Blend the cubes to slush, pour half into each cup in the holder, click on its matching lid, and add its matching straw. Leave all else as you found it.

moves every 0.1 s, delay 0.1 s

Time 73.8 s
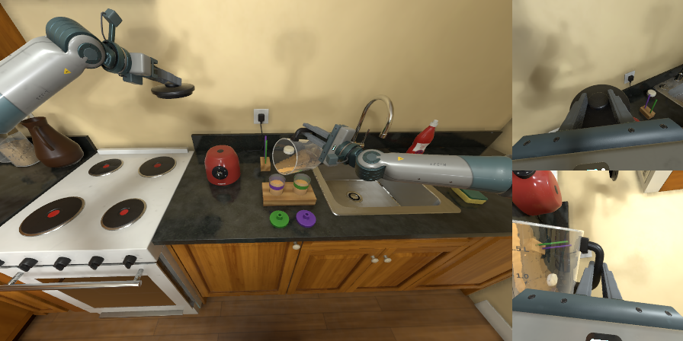C538 R543569405451499587525404513018e642549296 L422532420528542586595500469050e357543302 E500538

R520503510491500517500
R517501510491501518500e502513498
R510496509491502518500
R497487509492503519500
R483477509492505519500
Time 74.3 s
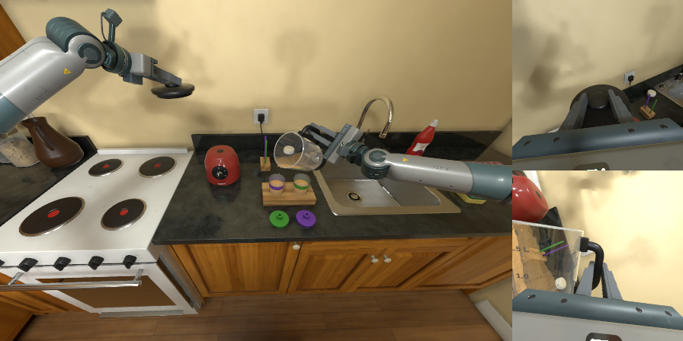C538 R550570409452498588548416524018e645555293 L422532420528542586595500469050e356543302 E500538

R467466510494507519500
R455458510494509520500
R447457510494509521500e457483547
R443459510494510522500e448485551
R442466510494510523500e443492551
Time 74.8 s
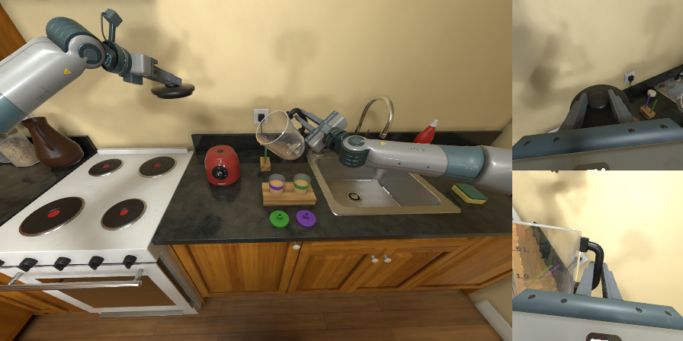C538 R536558414462494592571434525018e635551305 L422532420528543586595500469050e357543302 E500538

R442473510494510523500e437497550
R442484510494510523500e433507548
R442493510494510523500e428512545
R442503510494510523500e425520541 Le502502503
R442513510494510524500e422525537
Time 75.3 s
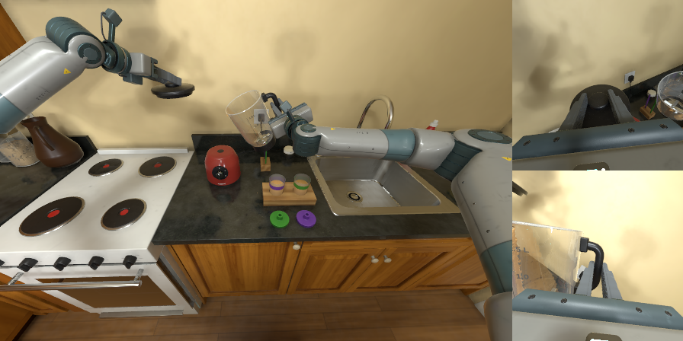C538 R513550419479493597590461517018e611550325 L422532420528542586595500469050e357543302 E500538

R443522509494510524500
R444529509494510523500
R448531508494509522500e425538517
R455530506495508519500e432533511
R467523504497506515500e448524506
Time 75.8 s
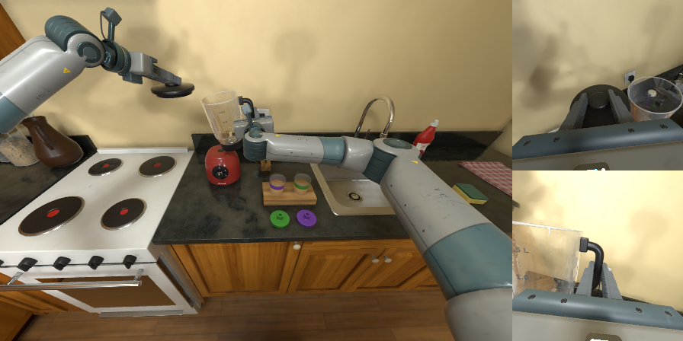C538 R490560424495497600599490505018e580561337 L422532420528542586595500469050e358543302 E500538

R478516502498504511500
R489508501
hold
hold
R500498498
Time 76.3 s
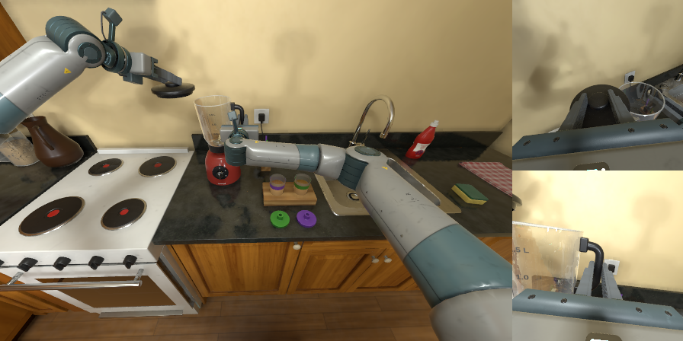C538 R483566425500500600600500500018e566567338 L423532420528542586595500469050e358543302 E500538

hold
hold
hold
hold
hold
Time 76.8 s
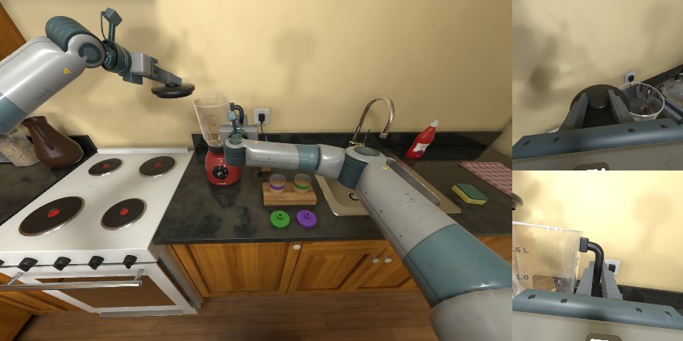C538 R482567425500500600600500500018e566568338 L423532420528542586595500469050e358543302 E500538

hold
hold
hold
R501497498500500503500
hold
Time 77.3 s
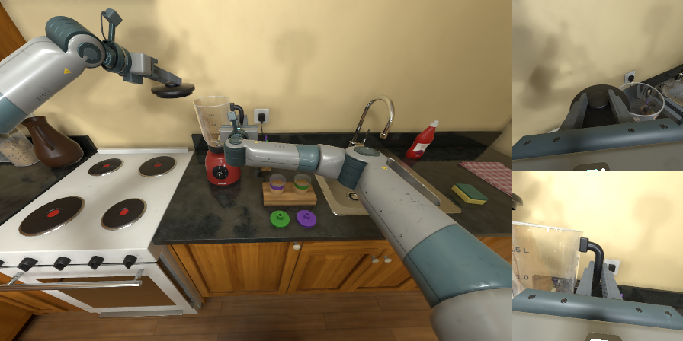C538 R482567425500500600600500500018e566568338 L423532420528542586595500469050e358543302 E500538

hold
hold
hold
hold
hold
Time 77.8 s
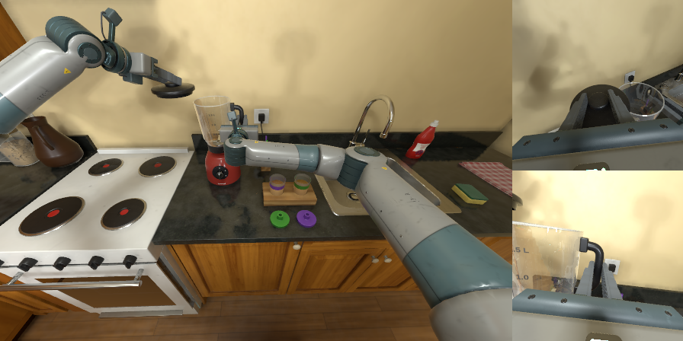C538 R482567425500500600600500500018e566568338 L423532420528542586595500469050e358543302 E500538

hold
hold
hold
hold
hold
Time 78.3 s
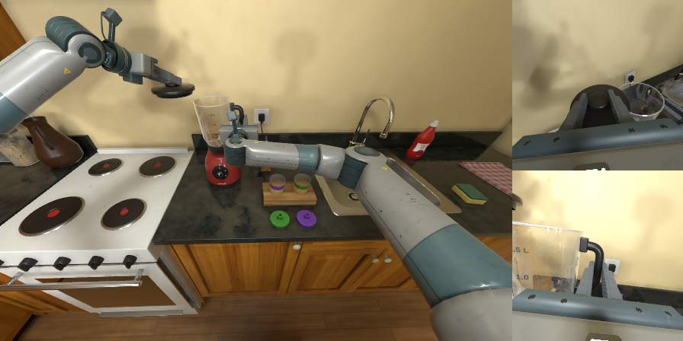C538 R482567425500500600600500500018e566568338 L423532420528542586595500469050e358543302 E500538

hold
L502498498
R502498498 L507498498
R502499498 L515498498
R503502498501500503500 L529498498
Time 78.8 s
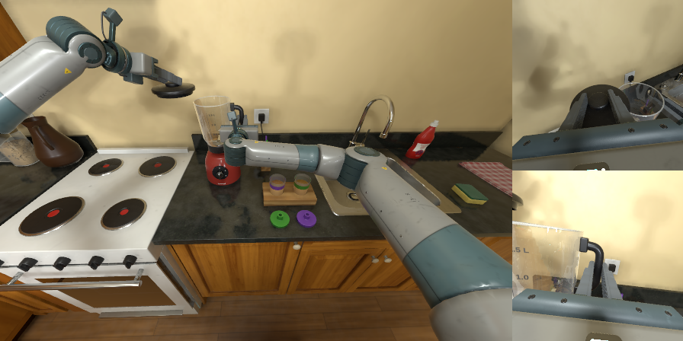C538 R482567425500500600600500500018e566568338 L423532420528542586595500469050e358543303 E500538

R504505498501500504500 L543498499
R504507498 L556501500
R504508498 L565504500
R503507498 L565509499
R502505498 L558511499
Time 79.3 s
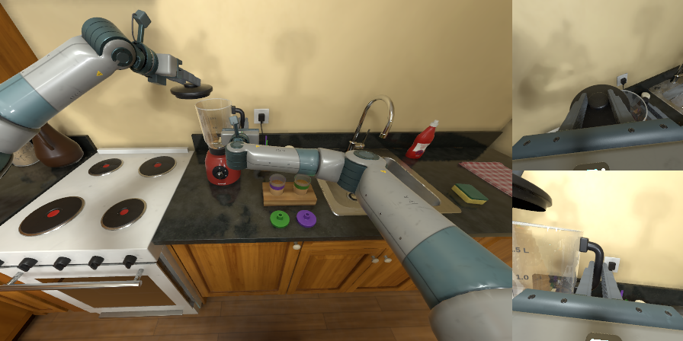C538 R483570425500500600600502500018e566570338 L442533421528543586595500469050e365542310 E500538

R501503498500500503500 L544512498
R501502498500500503519 L530510498
L517506498
hold
hold
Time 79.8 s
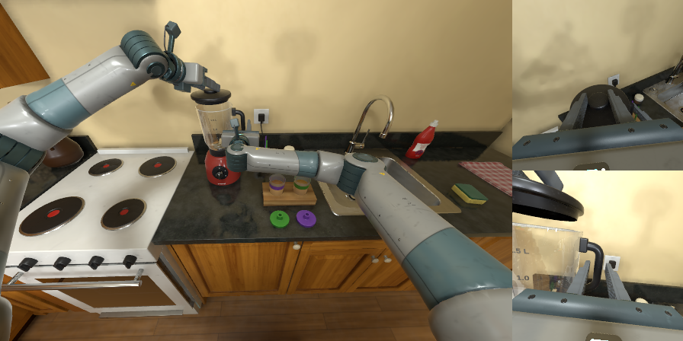C538 R483572425500499600600503500037e566572338 L456537421528542586595500469050e373543318 E500538

hold
hold
hold
hold
hold
